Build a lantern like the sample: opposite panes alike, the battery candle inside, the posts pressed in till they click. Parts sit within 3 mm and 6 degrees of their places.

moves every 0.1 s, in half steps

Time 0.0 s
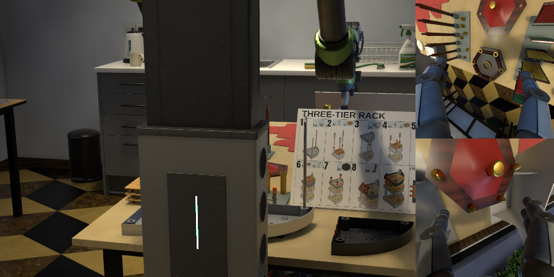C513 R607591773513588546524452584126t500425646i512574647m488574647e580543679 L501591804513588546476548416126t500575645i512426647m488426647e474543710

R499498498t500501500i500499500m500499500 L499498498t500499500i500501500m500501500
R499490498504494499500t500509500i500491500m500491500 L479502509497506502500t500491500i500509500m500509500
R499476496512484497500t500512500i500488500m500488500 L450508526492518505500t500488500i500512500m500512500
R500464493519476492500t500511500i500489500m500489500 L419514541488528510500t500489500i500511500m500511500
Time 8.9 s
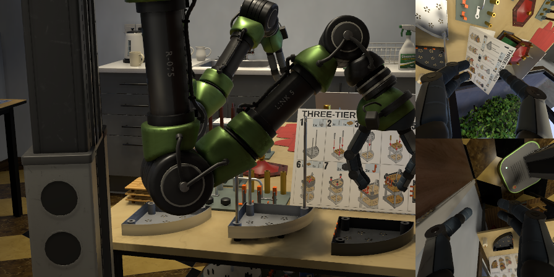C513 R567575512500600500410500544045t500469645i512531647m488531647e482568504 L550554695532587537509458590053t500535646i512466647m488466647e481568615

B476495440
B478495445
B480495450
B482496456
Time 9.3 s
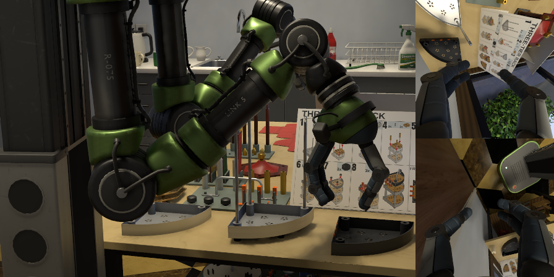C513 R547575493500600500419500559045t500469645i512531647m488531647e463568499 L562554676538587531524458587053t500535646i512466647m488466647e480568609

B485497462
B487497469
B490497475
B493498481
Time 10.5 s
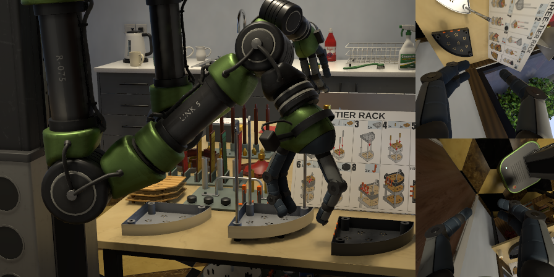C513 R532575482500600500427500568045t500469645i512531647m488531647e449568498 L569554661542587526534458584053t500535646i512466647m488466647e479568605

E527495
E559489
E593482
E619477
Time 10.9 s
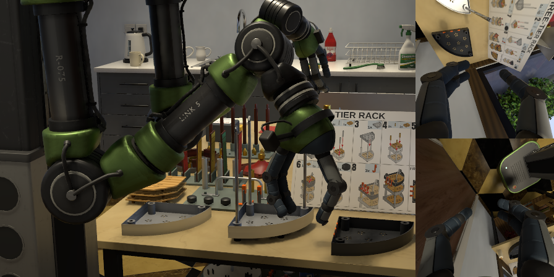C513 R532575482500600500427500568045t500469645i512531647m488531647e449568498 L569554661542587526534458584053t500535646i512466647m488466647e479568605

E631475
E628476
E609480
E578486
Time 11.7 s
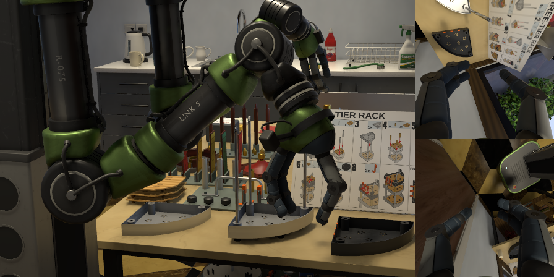C513 R532575482500600500427500568045t500469645i512531647m488531647e449568498 L569554661542587526534458584053t500535646i512466647m488466647e479568605

hold
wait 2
L518526483
L540554467
L561580451
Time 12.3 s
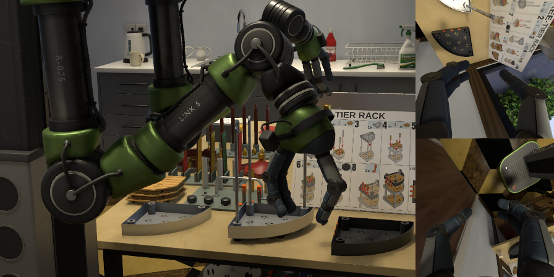C513 R532575482500600500427500568045t500469645i512531647m488531647e449568498 L571557659542587526534458584053t500535646i512466647m488466647e478568604

L569590445
L572594442495500503500
L572596442488500504500
L574596442482500509500
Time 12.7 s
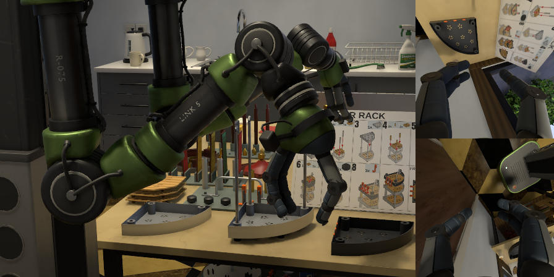C513 R532575481500600500427500568045t500469645i512531647m488531647e449568498 L583572650541588525535460585053t500535646i512466647m488466647e479568604

L574598442477500511500
L576596443474498515500
L576596443472498514500
L576596443472498514500
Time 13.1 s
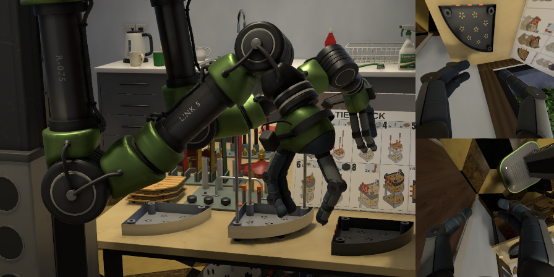C513 R532575482500600500427500568045t500469645i512531647m488531647e449568498 L596589641534593513536475590053t500535646i512466647m488466647e489568606

L573596444472500514500
L573596444472500514500
L575596447472498514500
L575596447475498513500
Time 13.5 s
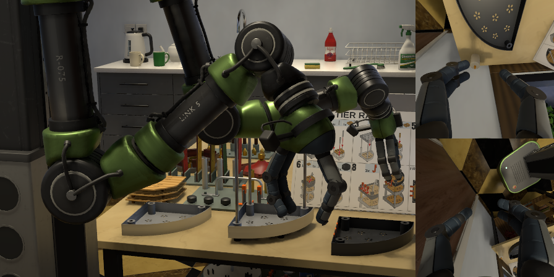C513 R532575482500600500427500568045t500469645i512531647m488531647e448568498 L609606631526597498537492592053t500535646i512466647m488466647e503565607

L575596447478498509500
L572596448
L566592453493500502500
L553580461
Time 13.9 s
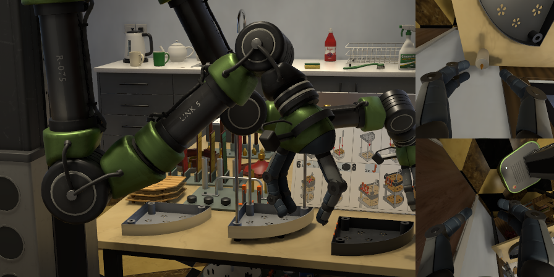C513 R532575482500600500427500568045t500469645i512531647m488531647e448568498 L621622623521597489536503593053t500535646i512466647m488466647e517560607

L537564470
L521540482
hold
hold
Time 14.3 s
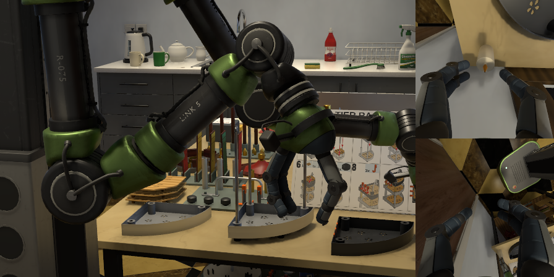C513 R532575482500600500427500568045t500469645i512531647m488531647e448568498 L626630619521597489537503593053t500535646i512466647m488466647e523556606

hold
hold
L501506503
L505516504
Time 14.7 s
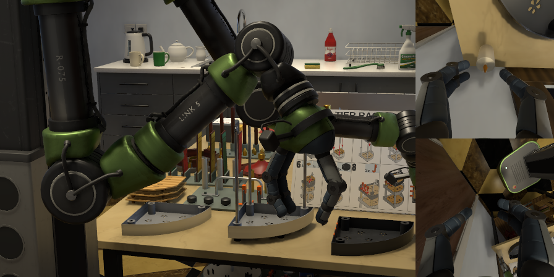C513 R532575482500600500427500568045t500469645i512531647m488531647e448568498 L627631619521597489537503593053t500535646i512466647m488466647e524556606

L506526502
L502534501
L500540500
L498540499
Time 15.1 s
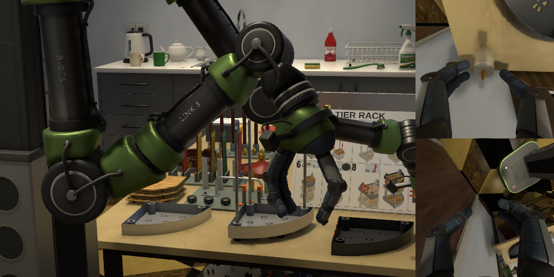C513 R532575482500600500427500568045t500469645i512531647m488531647e448568498 L627636619521597489537503593053t500535646i512466647m488466647e527555606

L498532499
L498520499t500496500i500504500m500504500
L498510499t500495500i500505500m500505500
L496506499t500495500i500505500m500505500
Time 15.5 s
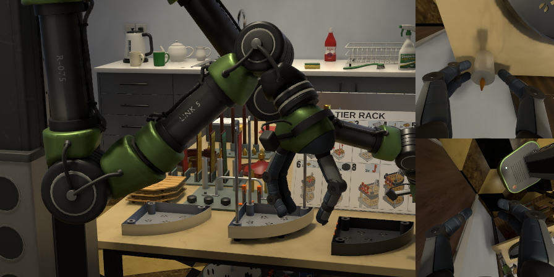C513 R532575482500600500427500568045t500469645i512531647m488531647e448568498 L628641619521597489537503593046t500532646i512469647m488469647e529553606

Lt500495500i500505500m500505500
Lt500494500i500505500m500505500
Lt500494500i500505500m500505500
Lt500494500i500505500m500505500
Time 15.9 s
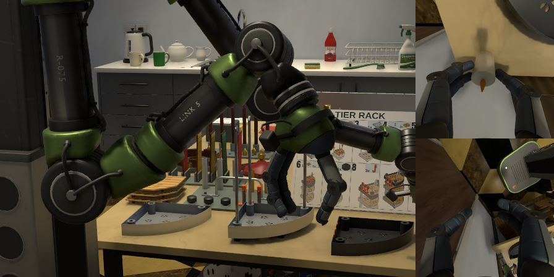C513 R532575482500600500427500568045t500469645i512531647m488531647e448568498 L627641619521597489537503593035t500526646i512474647m488474647e529553606

Lt500499500i500505500m500501500
Lt500495498i500503499m500503499
Lt500488496i500508498m500509498
L497496501t500481493i500513496m500514496
L497480501t500480493i500515495m500516495
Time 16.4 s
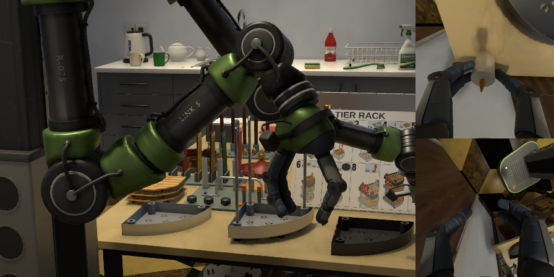C513 R532575482500600500427500568045t500469645i512531647m488531647e448568498 L627641619521597489537503593032t500524645i512475647m488475647e529553606

L498462499i500516495m500516495
L498436499
L498422499
L496436499
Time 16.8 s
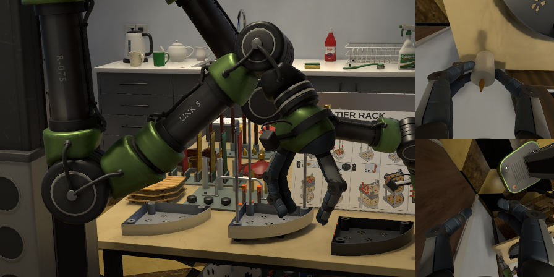C513 R532575482500600500427500568045t500469645i512531647m488531647e448568498 L628635619521597489537503593031t500523645i512475647m488475646e526555606

L496462499
hold
hold
hold
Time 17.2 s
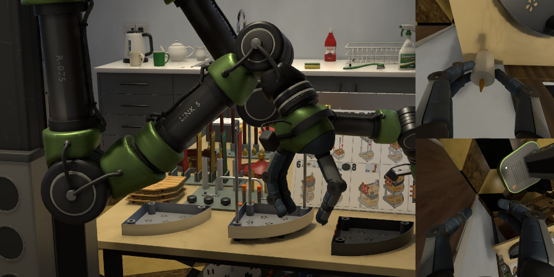C513 R532575482500600500427500568045t500469645i512531647m488531647e448568498 L627629619521597489537503593031t500523645i512475647m488475646e524556606

hold
L476480471
L452464442499500497500
L431450416
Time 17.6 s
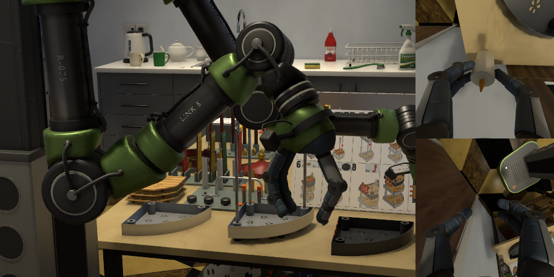C513 R532575482500600500427500568045t500469645i512531647m488531647e448568498 L625627616522597489537503593031t500523645i512475647m488475646e520558604

L422444406497500497500
L417440401497500497500
L418440399495502496500
L418440399
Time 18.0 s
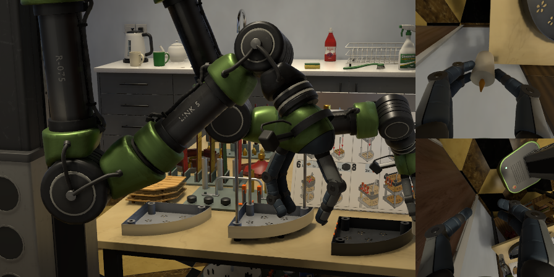C513 R532575481500600500427500568045t500469645i512531647m488531647e448568498 L612617600524596487537503593031t500523645i512475647m488475646e506564601

L418442399494500498500
L418442399494500498500
L418442399
L418440397497500497500
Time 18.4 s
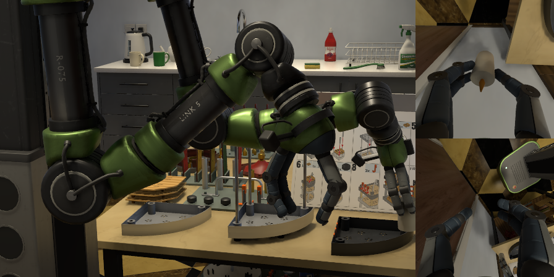C513 R532575481500600500427500568045t500469645i512531647m488531647e448568498 L599608583525596485537505593031t500523645i512475647m488475646e496566599

L418440397497500497500
L418440397495500496500
L420440398
L422442400
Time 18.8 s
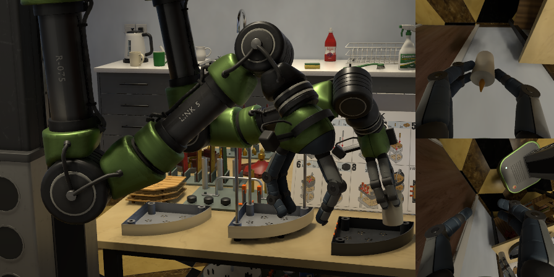C513 R532575481500600500427500568045t500469645i512531647m488531647e448568498 L586598567528595483537505593031t500523645i512475647m488475646e490567598

L424444405496502499500
L434452419
L447462436
L467476460
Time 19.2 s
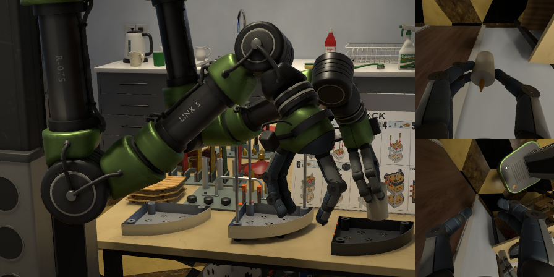C513 R532575481500600500427500568045t500469645i512531647m488531647e448568498 L576591554528594482538506592031t500523645i512475647m488475646e489567596

hold
hold
hold
hold
hold
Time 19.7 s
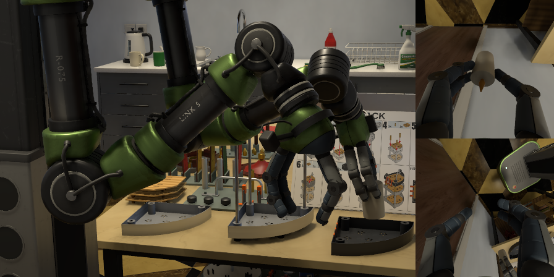C513 R532575481500600500427500568045t500469645i512531647m488531647e448568498 L573589550528594482538507592031t500523645i512475647m488475646e489567595

Lt500483494m500516495 B496500500
L498498499 B490500500
B483500500
B476501500
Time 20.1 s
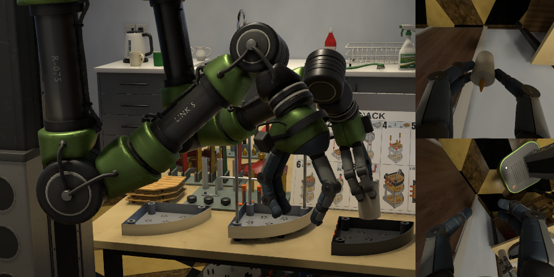C513 R529575482500600500427500568045t500469645i512531647m488531647e445568499 L570589551528594482538507592031t500523645i512475647m488475646e485567596

B469501500
B462501499
B456501499
B451502499
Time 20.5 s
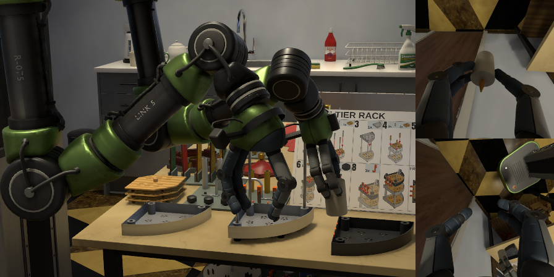C513 R513575487500600500427500568045t500469645i512531647m488531647e429568504 L554589556528594482538507592031t500523645i512475647m488475646e470567601

B446501500
B442501500
B438502499
B435502499
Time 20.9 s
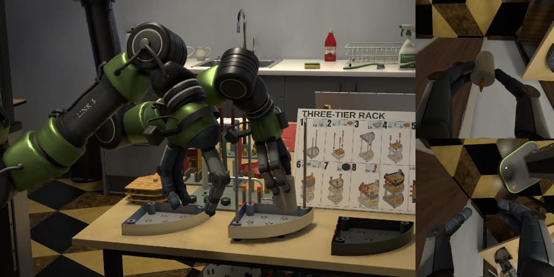C513 R492575494500600500427500568045t500469645i512531647m488531647e405568511 L534589562528594482538507592031t500523645i512475647m488475646e446567608

B432502499
B430502500
B428502499
B428502499
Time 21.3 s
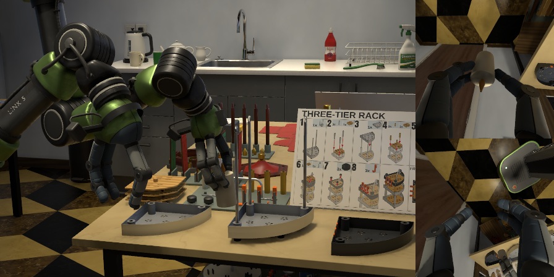C513 R460575504500600500427500568045t500469645i512531647m488531647e376568521 L501589572528594481538507592031t500523645i512475647m488475646e417567617

Li500517494 B429502499
B430502500
B431501499
B433501499
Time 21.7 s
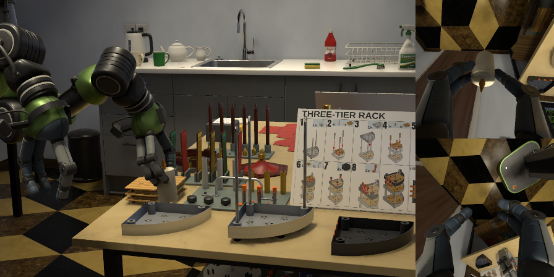C513 R430575513500600500427500569045t500469645i512531647m488531647e347568530 L472589581528594481539507592031t500524645i512476646m488475646e388567627

B436502499
B440502500
B445501500
B450501500
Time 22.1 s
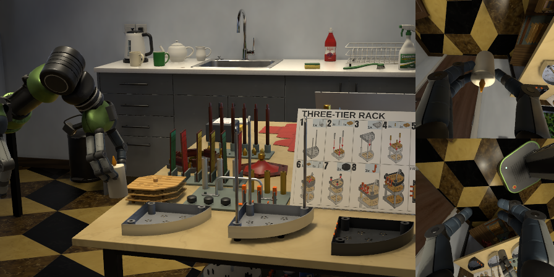C513 R404574521500600500427500569045t500469645i512531647m488531647e321568538 L446589589528594481539507592031t500524645i512476646m488475646e363567635

B455501499
B460501499
B467501499
B473501500
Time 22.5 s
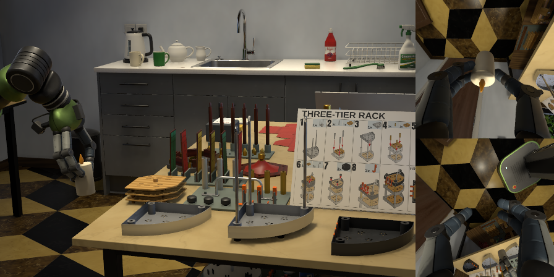C513 R389574526500600500427500569045t500469645i512531647m488531647e304568544 L431589594528594481539507592031t500524645i512476646m488475646e346567640

B480501500
B487500500
hold
B499502500
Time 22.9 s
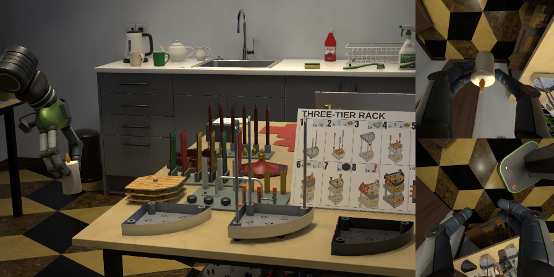C513 R381574529500600500428500569045t500469645i512531647m488531647e298568545 L423589597528594481539507592031t500524645i512476646m488475646e340567642

B500506500
B500510500
B500515500
B499520500
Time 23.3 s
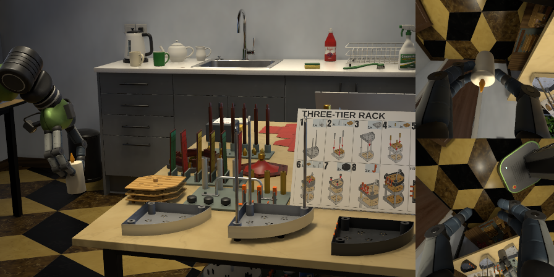C513 R383575531500600500428500569045t500469645i512531647m488531647e299568549 L425589599528594482539507592031t500524645i512476646m488475646e341567646

B499524500
B499528500
B500532500
B500536500
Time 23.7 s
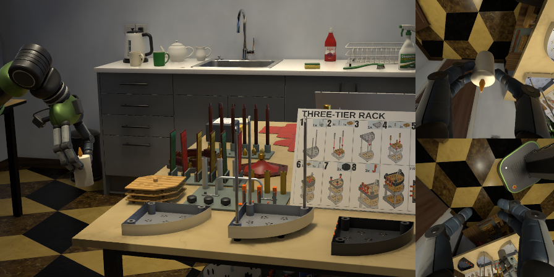C513 R385575542500600500428500569045t500469645i512531647m488531647e303568561 L427589610528594481539507592031t500524645i512476646m488475646e344567657

B500540500
B499544500
B499547500
B499551500
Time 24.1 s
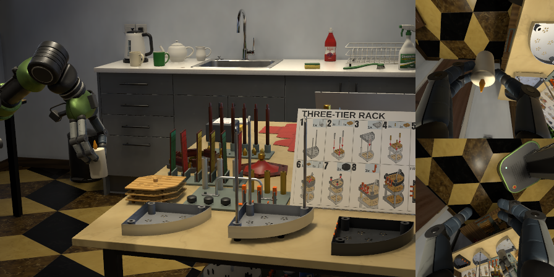C513 R391575562500600500428500569045t500469645i512531647m488531647e308568579 L433589630528594481539507592031t500524645i512476646m488475646e349567676

B499554500
B499557500
B499560500
B500562500
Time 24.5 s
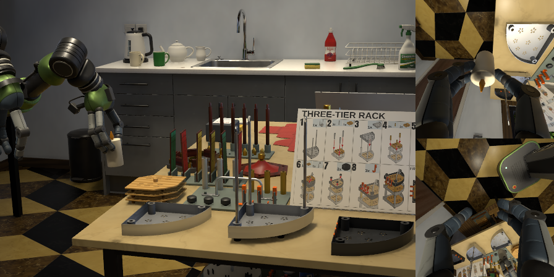C513 R398575586500600500428500569045t500469645i512531647m488531647e314568603 L440589654528594481539507592031t500524645i512476646m488475646e356567700

B499564500
B499567500
B499569500
B499570500
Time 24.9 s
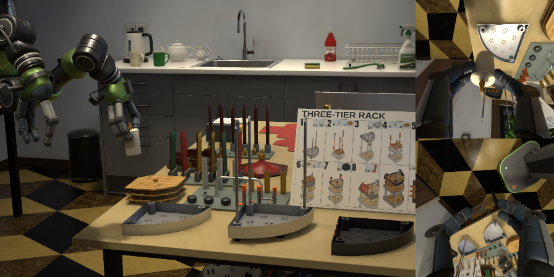C513 R405575610500600500428500569045t500469645i512531647m488531647e322568631 L447589678528594481539507592031t500524645i512476646m488475646e364567728

B499570500
B499572500
B499572500
B499573499
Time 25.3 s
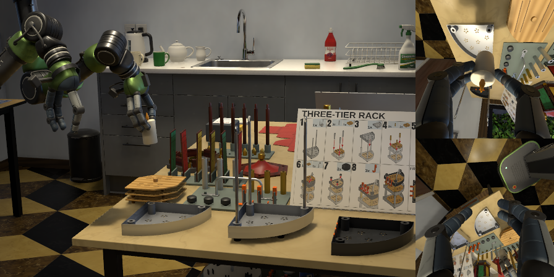C513 R414575644500600500428500569045t500469645i512531647m488531647e331568661 L456589712528594481539507592031t500524645i512476646m488475646e373567758

B499573499
B499573500
B499572501
B499571500
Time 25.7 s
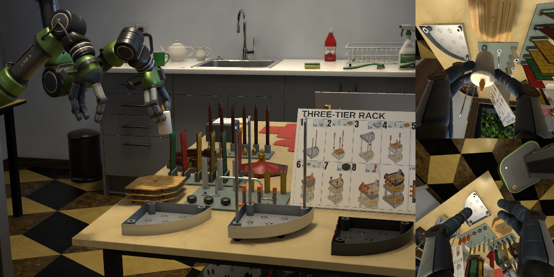C513 R423575675500600500428500569045t500469645i512531647m488531647e340568692 L465589743528594481539507592031t500524645i512476646m488475646e381567788

B499569500
Lt500483495m500516495 B499568500
B499567500
B499565499
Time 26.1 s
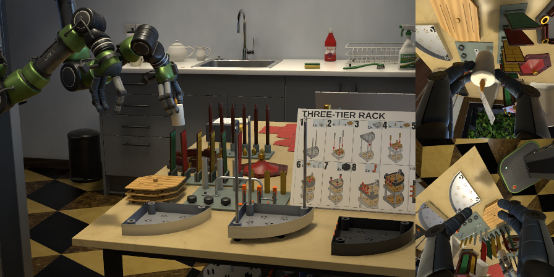C513 R431575704500600500428500569045t500469645i512531647m488531647e348568721 L474589772528594481539507592031t500524645i512476646m488475646e390567817

B499563500
B499560500
B499557500
B499554500
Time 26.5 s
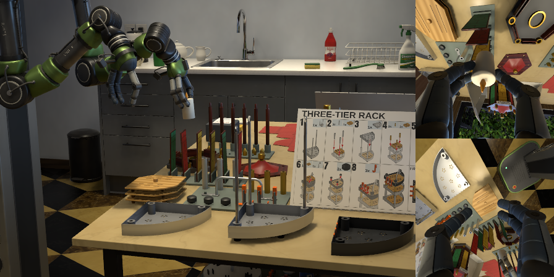C513 R439575730500600500428500569045t500469645i512531647m488531647e355568747 L481589797528594481539507592031t500524645i512476646m488476646e397567843

B499552500
B500548500
B500545500
B499541500
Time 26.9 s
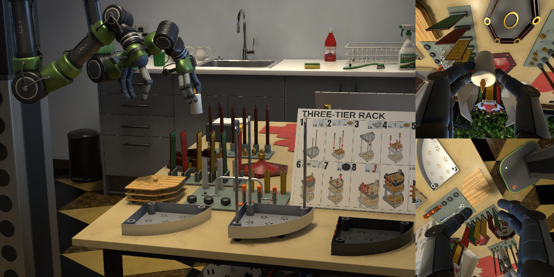C513 R444574748500600500428500569045t500469645i512531647m488531647e361568767 L486589816528594481539507592031t500524645i512476646m488476646e403567864

B499537500
B500532500
B500529500
B499525500
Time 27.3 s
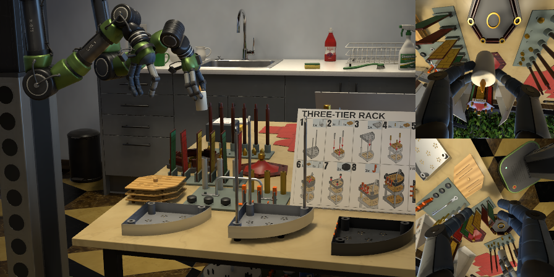C513 R449574764500600500428500569045t500469645i512531647m488531647e365568781 L491589832528594481539507592031t500524645i512476646m488476646e407567878

B499520500
B500515500
B500511500
B500506500
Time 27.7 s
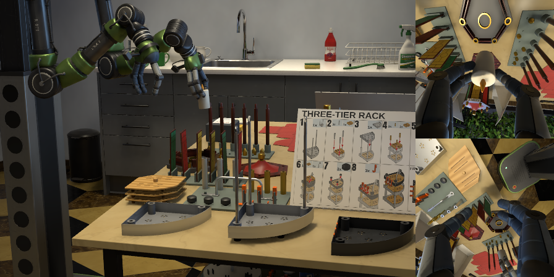C513 R451574771500600500428500569045t500469645i512531647m488531647e367568788 L493589839528594481539507592031t500524645i512476646m488476646e409567885

hold
hold
hold
hold
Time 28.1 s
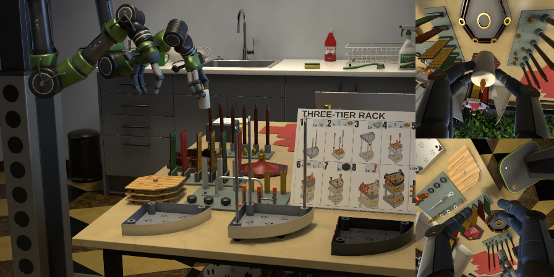C513 R451575771500600500428500569045t500469645i512531647m488531647e367568789 L493589839528594481539507592031t500524645i512476646m488476646e409567885

hold
hold
E496502
E476511
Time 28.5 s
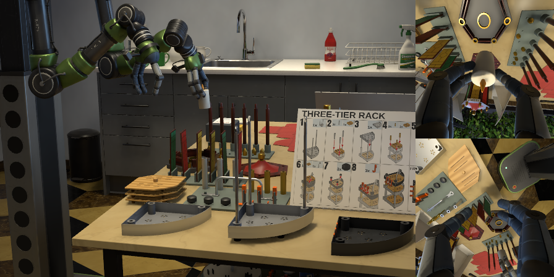C513 R451575771500600500428500569045t500469645i512531647m488531647e367568789 L493589839528594481539507592031t500524645i512476646m488476646e409567885

E446526
E417540
E402547
E409544
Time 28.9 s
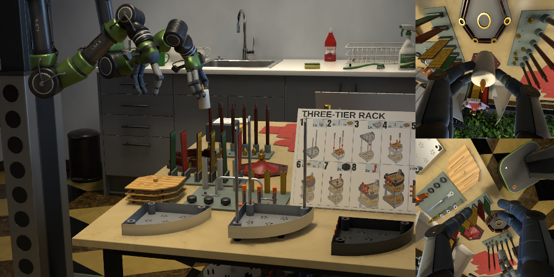C513 R451575771500600500428500569045t500469645i512531647m488531647e367568789 L493589839528594481539507592031t500524645i512476646m488476646e409567885

E435532
hold
hold
hold
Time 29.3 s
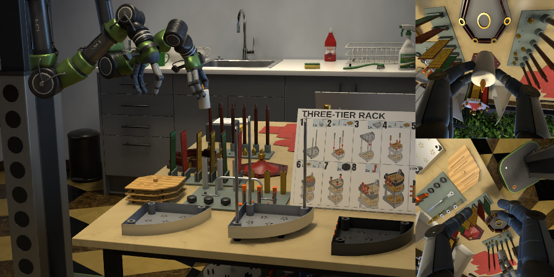C513 R451575771500600500428500569045t500469645i512531647m488531647e367568789 L493589839528594481539507592031t500524645i512476646m488476646e409567885

hold
hold
hold
L491530498500500502500
L485564495503500503500
